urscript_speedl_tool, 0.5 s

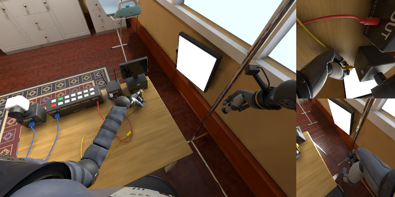R 283 446 278, -53 85 -2, 51 34 79, 11, tips 17 28 106, 17 66 108, 6 43 74, -10 40 66, -22 39 59. L -61 645 518, 46 12 88, 1 -99 13, 2, tips 13 -33 125, 16 -56 127, 7 -43 70, -10 -41 63, -21 -40 56. Base. Head 12 53. Camera 1450, -2 80 59, 100 2 0

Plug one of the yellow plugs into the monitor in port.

speedl(in_tool([0.000, 0.000, 0.000, 0.00, 0.00, 0.00]), a=5) # right
rq_move(225) # right
set_thumb([0.000, 0.000, 0.000]) # right
set_index([0.000, 0.000, 0.000]) # right
set_middle([0.000, 0.000, 0.000]) # right
set_ring([0.000, 0.000, 0.000]) # right
set_little([0.000, 0.000, 0.000]) # right
speedl(in_tool([0.015, -0.007, 0.015, 0.06, 0.02, -0.31]), a=5) # left
rq_move(255) # left
set_thumb([0.001, -0.013, -0.004]) # left
set_index([0.002, 0.014, -0.005]) # left
set_middle([0.000, 0.001, -0.007]) # left
set_ring([0.000, 0.000, -0.006]) # left
set_little([0.001, 0.000, -0.003]) # left
set_base([0.000, 0.000, 0.000])
set_head([0.00, 0.00])
